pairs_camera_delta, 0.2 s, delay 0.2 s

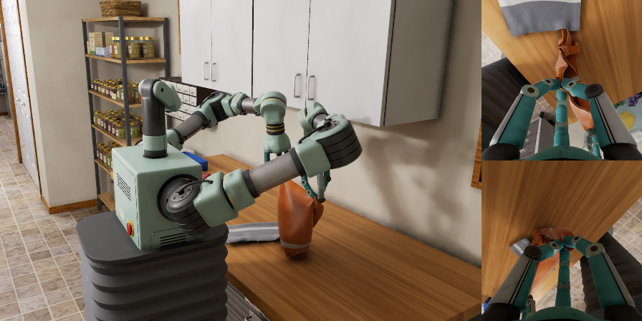R 234 101 1364, 11 93 35, -83 28 -48, 3, tips 0 -5 148, 12 4 148, -5 9 147. L 130 49 1515, 11 93 35, 83 -28 49, 0, tips 0 8 147, 6 -6 147, -7 -4 147. Base. Camera 765, 1 -96 -28

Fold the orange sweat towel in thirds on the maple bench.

R: position x=+18 y=+5 z=-16 rotation rx=-0.1 ry=-1.1 rz=-0.8 grip=+22 thumb thumb_x=+0 thumb_y=+25 thumb_z=-16 index index_x=-30 index_y=-14 index_z=-23 middle middle_x=+23 middle_y=-20 middle_z=-22 | L: position x=+14 y=+4 z=-18 rotation rx=+0.0 ry=-1.2 rz=-0.2 grip=+24 thumb thumb_x=+0 thumb_y=-22 thumb_z=-14 index index_x=-26 index_y=+18 index_z=-22 middle middle_x=+27 middle_y=+16 middle_z=-22 | base forward=-5 left=+30 turn_left=-1.2
